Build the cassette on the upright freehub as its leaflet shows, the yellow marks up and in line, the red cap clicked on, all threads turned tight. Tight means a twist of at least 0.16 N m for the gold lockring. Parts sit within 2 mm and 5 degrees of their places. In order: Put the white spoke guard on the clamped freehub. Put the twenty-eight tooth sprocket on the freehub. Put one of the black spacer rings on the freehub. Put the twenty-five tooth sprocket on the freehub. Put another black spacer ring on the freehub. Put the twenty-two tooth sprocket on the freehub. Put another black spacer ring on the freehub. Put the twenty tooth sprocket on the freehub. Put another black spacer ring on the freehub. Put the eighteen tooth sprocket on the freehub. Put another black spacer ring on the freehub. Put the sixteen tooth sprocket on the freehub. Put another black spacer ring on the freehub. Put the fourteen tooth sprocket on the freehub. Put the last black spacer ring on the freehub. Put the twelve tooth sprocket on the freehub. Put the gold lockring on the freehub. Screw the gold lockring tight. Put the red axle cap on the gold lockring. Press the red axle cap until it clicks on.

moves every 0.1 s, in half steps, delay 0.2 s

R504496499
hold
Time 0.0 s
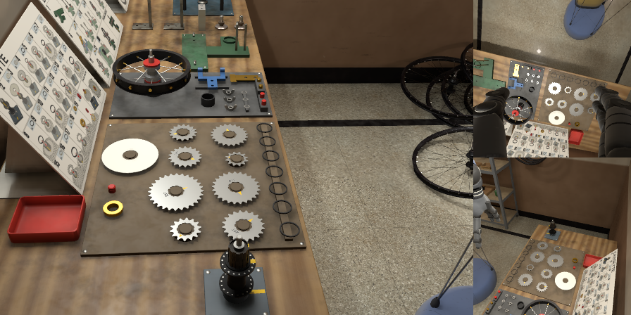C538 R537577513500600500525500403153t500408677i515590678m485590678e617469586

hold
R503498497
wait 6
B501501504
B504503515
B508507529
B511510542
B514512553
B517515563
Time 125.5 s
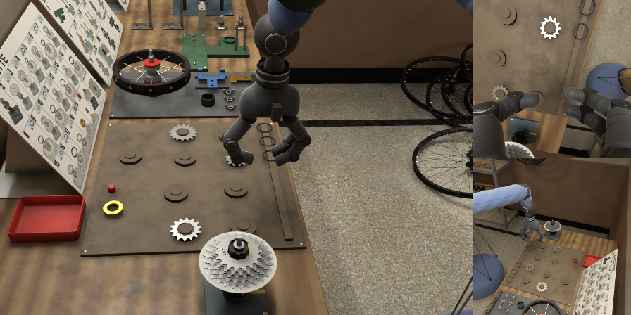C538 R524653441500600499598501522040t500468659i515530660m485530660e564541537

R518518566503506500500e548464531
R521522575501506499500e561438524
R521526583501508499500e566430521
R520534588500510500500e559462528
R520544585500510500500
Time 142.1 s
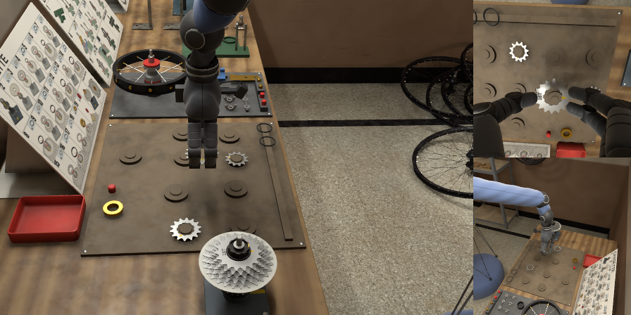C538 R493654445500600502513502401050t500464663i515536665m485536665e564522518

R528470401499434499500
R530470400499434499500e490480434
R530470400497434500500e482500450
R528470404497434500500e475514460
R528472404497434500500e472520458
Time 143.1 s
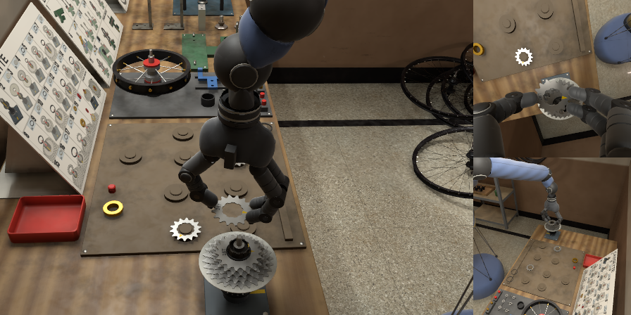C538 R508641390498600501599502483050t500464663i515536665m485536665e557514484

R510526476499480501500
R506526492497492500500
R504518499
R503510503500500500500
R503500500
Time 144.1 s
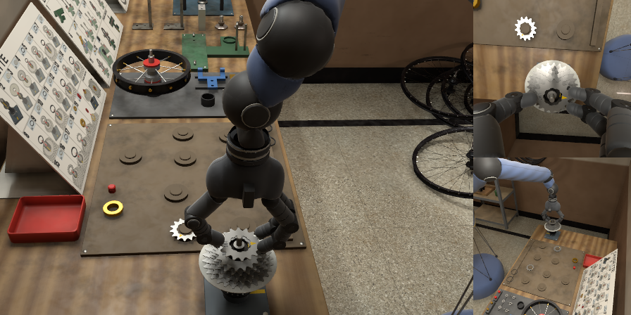C538 R511649381499600500600501508050t500464663i515536665m485536665e552519476

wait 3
R501500501
R500504503
R501504501
R503502500
R503500500
R503502500
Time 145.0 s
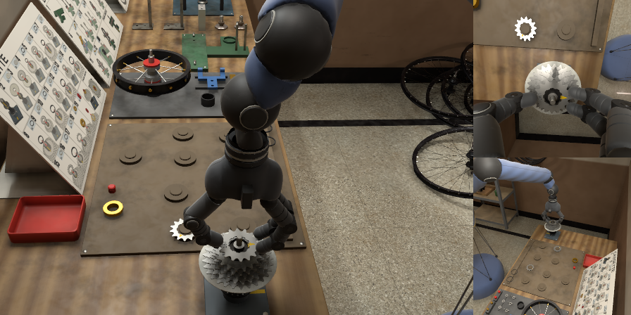C538 R511650381499600500600501508050t500464663i515536665m485536665e552520476

hold
hold
hold
R503500500
R503504500
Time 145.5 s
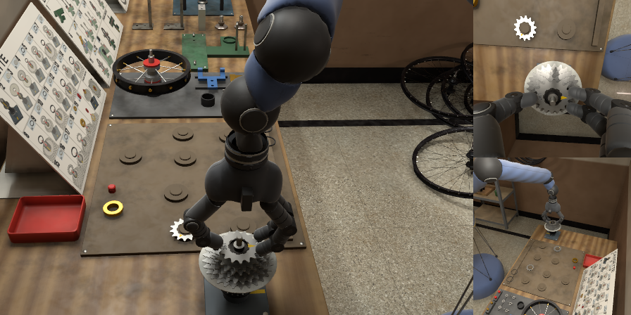C538 R511651381499600500600501508050t500464663i515536665m485536665e551520476

R503508500
R503508500
hold
hold
hold
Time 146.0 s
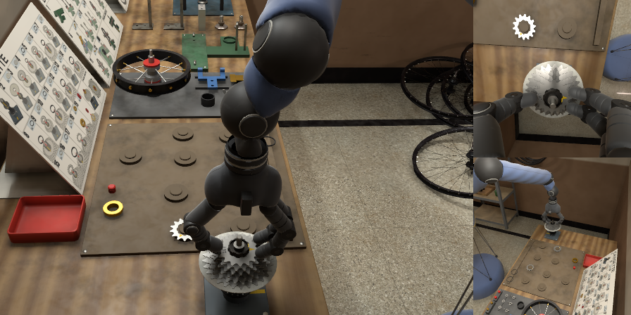C538 R511653381499600500600501508050t500464663i515536665m485536665e551521475

hold
Rt500505498
R503498500500498500500t500503500i500497500m500498500
Rt500499502i500501502m500501502
R503496500500502500500t500495505i500504504m500504504
R503486500t500495504i500505504m500505504
R503476500t500495502i500504503m500504503
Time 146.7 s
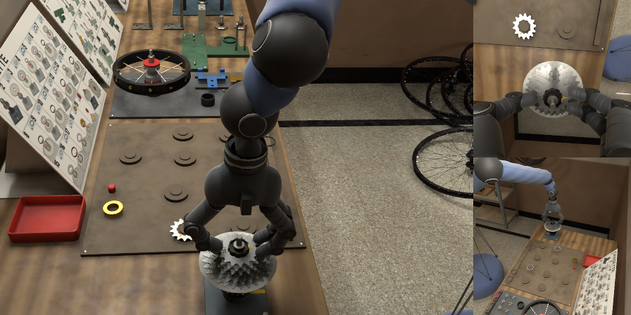C538 R511653381499600500600501509050t500464663i515536666m485536665e551521475

R503454503t500498500
R504440510t500502499i500496494m500496494
R508446528t500507492i500489490m500489490
R514464551t500505492
R517486576t500506494i500496496m500496496e506512576
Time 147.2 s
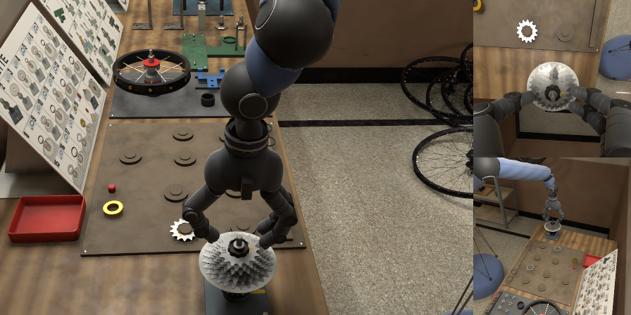C538 R511644382499600500600501508059t500459667i515540669m485540668e554517478

R518504595t500504497i500498499m500498499
R521514600t500499505i500498499m500498499
R523518602t500494506i500499500m500499500
R523520599t500500499
R523522599t500503496
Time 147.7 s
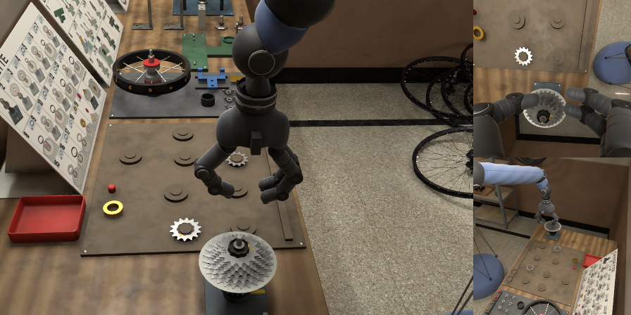C538 R514641401499600499600501508042t500467659i515531660m485531660e557519500

R521524600501500499500t500505496
R518524600t500499499i500499500m500499500
R518522592t500502499e517562585
R520520585e518560578
R517520579e528536565
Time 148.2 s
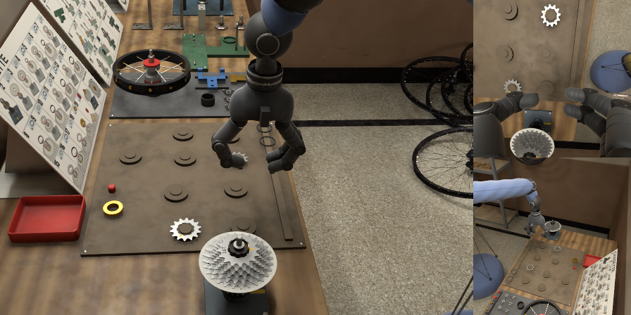C538 R519649431499600499600501508041t500467659i515530660m485530660e563532528

R517518574t500501500e540494542
R517516571504500499500i500501500m500501500e549460530
R518516578e559436517
R520520591e565448528
R520522599500500500500e562478545
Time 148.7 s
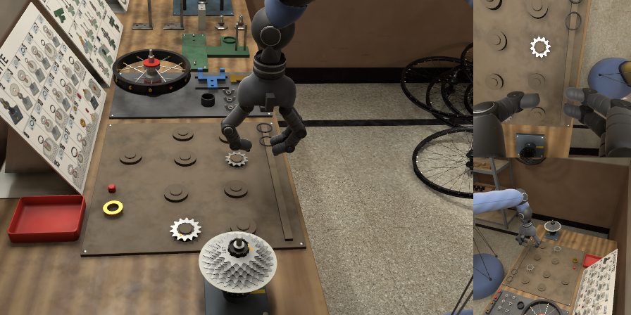C538 R524655452500600499600500508039t500468658i515530660m485530660e573536545

R520524602e559496551
R520530599e554498542
R518536592
R517542574
R514546554501500499500
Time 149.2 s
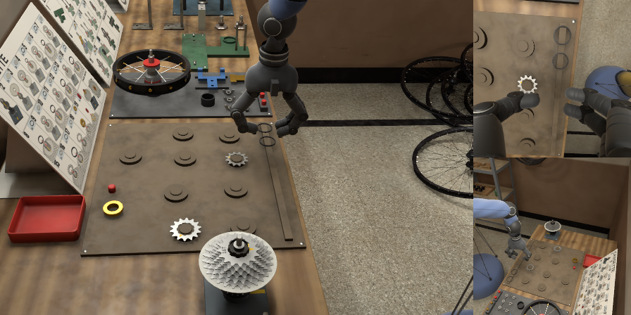C538 R528662476500600499600500508040t500468659i515530660m485530660e591528556

R508542531
R506534514
R503522503
R503512500
hold
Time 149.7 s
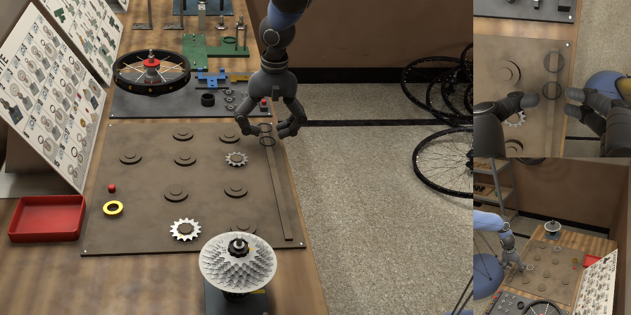C538 R531674491501600499600499508040t500468659i515530660m485530660e594531560

R503498500
hold
hold
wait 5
R501508501
R501518501
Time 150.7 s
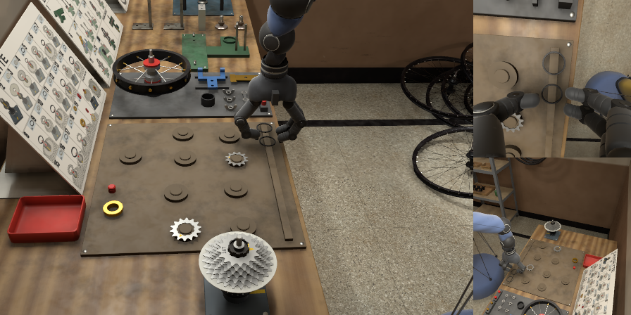C538 R531677492501600500600499508040t500468659i515530660m485530660e593532560

R501516501
R501508501
R503502500
hold
hold
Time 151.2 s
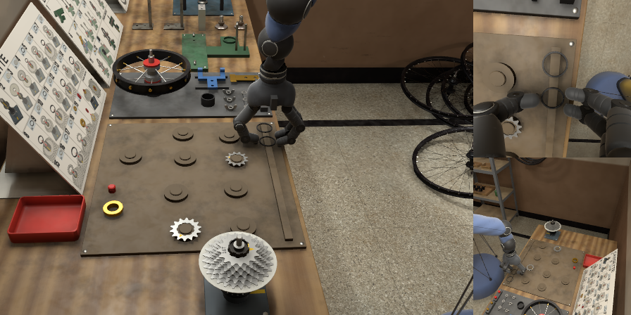C538 R530680492501600500600499508040t500468659i515530660m485530660e591534560

Rt500505500i500495500m500495500
hold
Rt500505500i500495500m500495500
Rt500503500i500495500m500495500
Rt500499499i500499499m500499499
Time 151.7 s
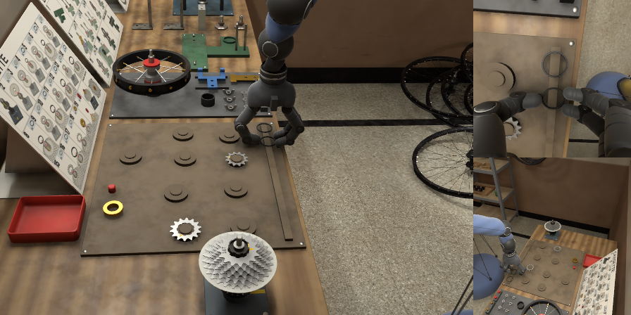C538 R530681492501600500600499508032t500472659i515527660m485527660e591534560

Rt500501499i500498499m500499499
hold
Rt500503499i500497499m500498499
Rm500498500
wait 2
R503486500
R501472496i500498500
R499452479
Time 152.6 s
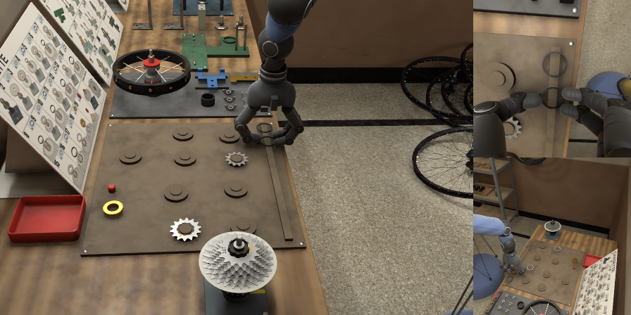C538 R530680492501600500600499508030t500473658i515525659m485524660e591534560

R496438459
R492440432500502500500
R486450412500504500500t500503499i500497499m500498499
R483460401500504500500
R483468398500504500500
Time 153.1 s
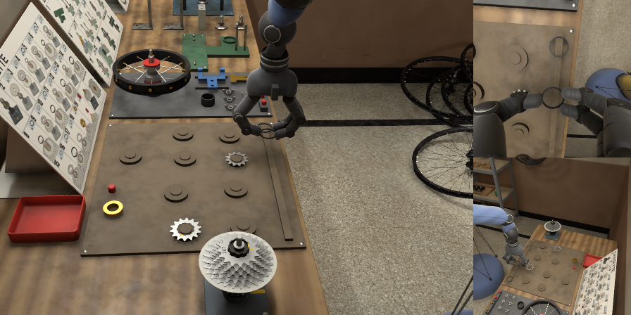C538 R529667480501600500600500507029t500473658i515525660m485524660e591531558

R486474407500504500500e434536462
R489476418e442528462
R492476424500502500500
R490476422500504500500
R489476424
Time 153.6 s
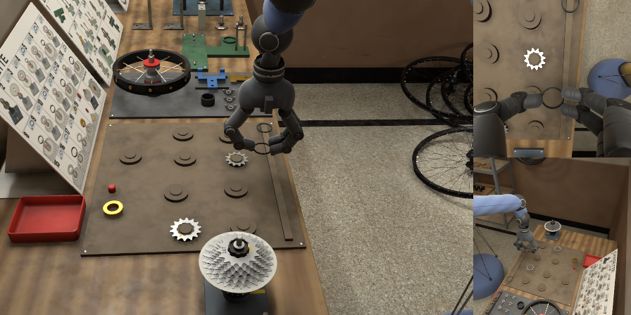C538 R524660456501600500600499504029t500473658i515524660m485524660e574537547

R487474419497504500500
R486472412
R486472407497504500500
R486470401
R484468397499504501500
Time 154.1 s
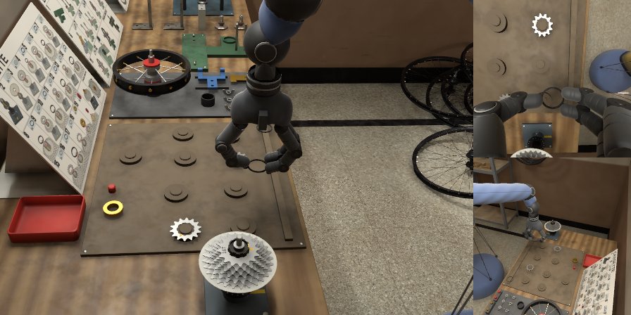C538 R520654435501600501600499501029t500473658i515524660m485524660e564529527

R483468395499504501500e470484414
R483468398497504500500
R483470401497504500500
R484470400499504501500
R486476401499504501500
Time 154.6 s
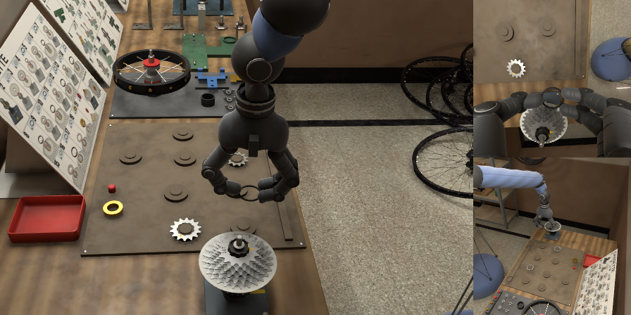C538 R515646404501600501600499497028t500474658i515524660m485524660e557520500

R487490417
R490508439497502500500e477520452
R494522463496502501500e467542482
R499528484e467548499
R501524496e476534501
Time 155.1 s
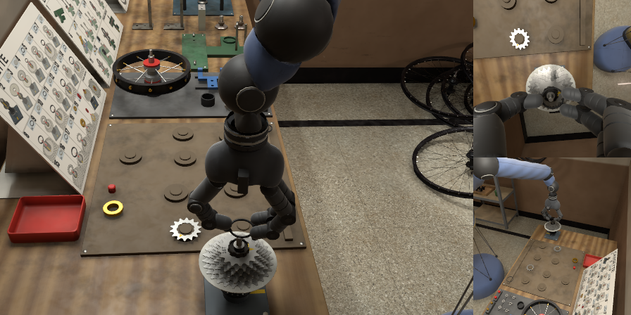C538 R511645382502600501600499494028t500474658i515524660m485524660e554517477

R503514500
R504504499
hold
R503498500
hold
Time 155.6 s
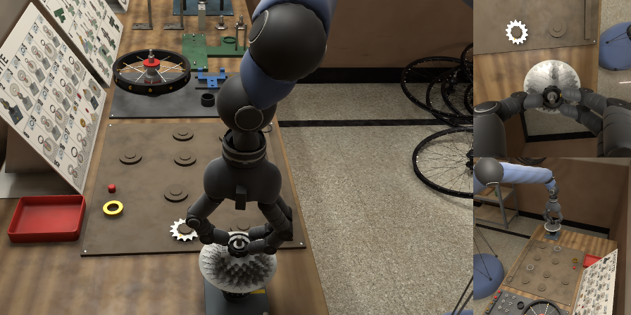C538 R511650381501600500600499494028t500474658i515524660m485524660e549523477

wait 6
R503498500
R503504500
R503506503
R503504503
R503502500
hold
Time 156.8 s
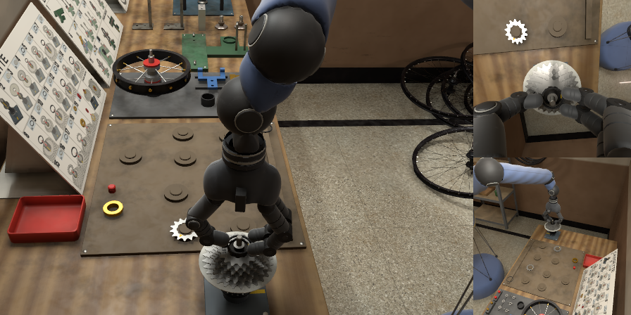C538 R511651381501600500600499494028t500474658i515524660m485524660e549524477

R503502500
R503506500
R503506500
R503502500
hold
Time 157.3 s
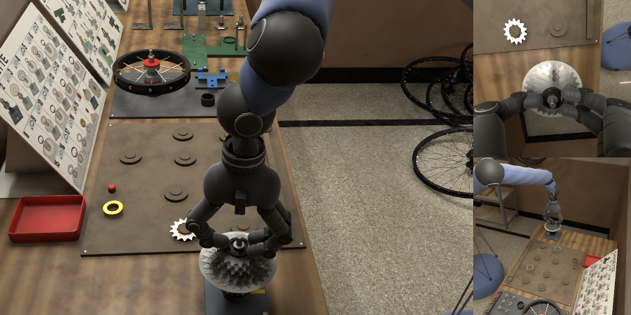C538 R511653381501600500600499494028t500474658i515524660m485524660e548524477

hold
Rt500502500m500498500
R503496500500498500500t500501500i500499500m500499500
R503496500500500500500t500499500i500501500m500501500
Rt500498500i500502500m500502500
Rt500496500i500504500m500504500
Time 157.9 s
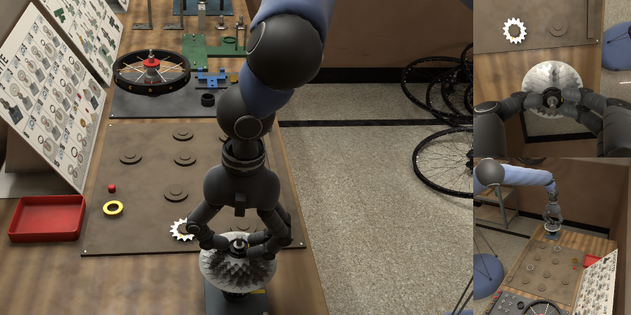C538 R511654381501600500600499494028t500473658i515524660m485524660e548525477

R503494500500498500500t500500499i500501500m500501500
R503486500500500500500t500494500i500507500m500507500
R503474500t500491503i500510503m500510503
R501458501501502501500
R499444507501504501500t500495503m500506503
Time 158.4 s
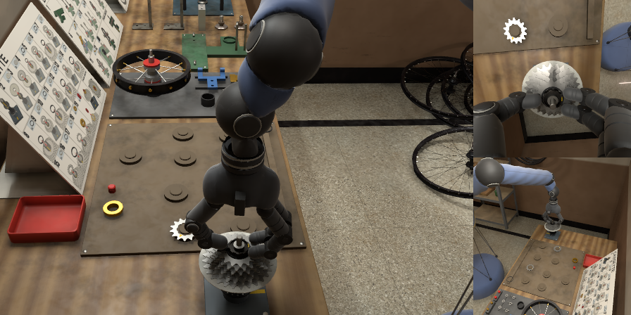C538 R511653381501600500600499494034t500471658i515527660m485527660e549524477

R489450523500504500500i500502501
R476468541500504500500
R459492561500506500500e497518540
R450514572501508501500e490530544
R450536572501508501500
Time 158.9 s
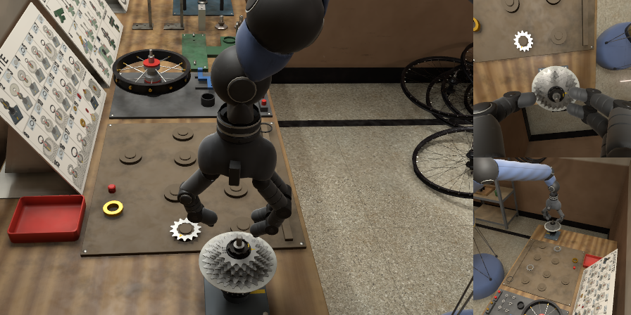C538 R508642385501600499600499491052t500462662i515536663m485536663e552520482

R455548568501506501500
R458560565501506501500
R462566558501508501500
R466570554500508503500
R472570545500506503500
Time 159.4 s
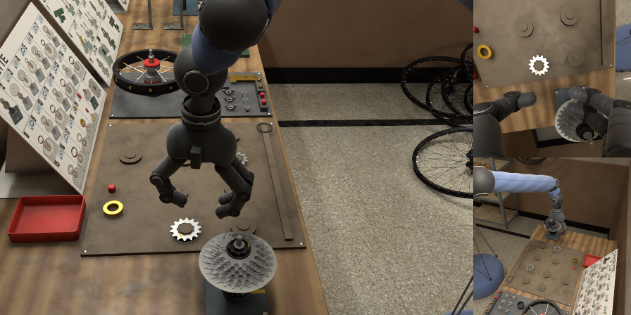C538 R494653405501600500599499484052t500462662i515537663m485537663e549529493

R480566534500504503500
R489554520500504503500
R497540508
R501526501
R504516501
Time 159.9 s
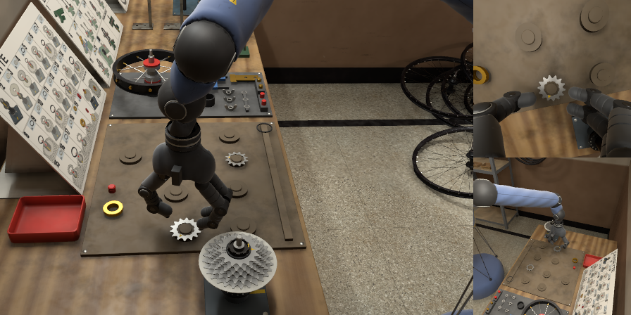C538 R486672416500600500598500479052t500462662i515537663m485537663e545539498

R504508501
hold
hold
R501496499
hold
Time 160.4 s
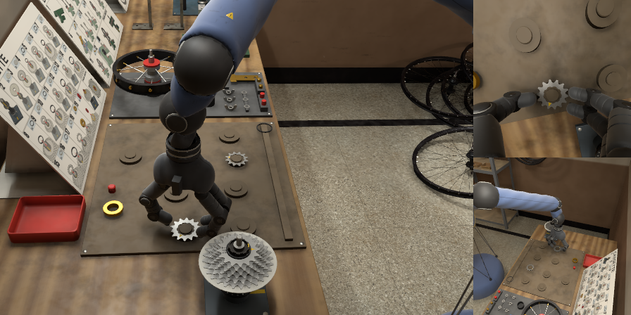C538 R486677416499600500598501479052t500462662i515537663m485537663e544541498

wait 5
R504504501
R504510501e492518500
R504510501
R503506500
hold
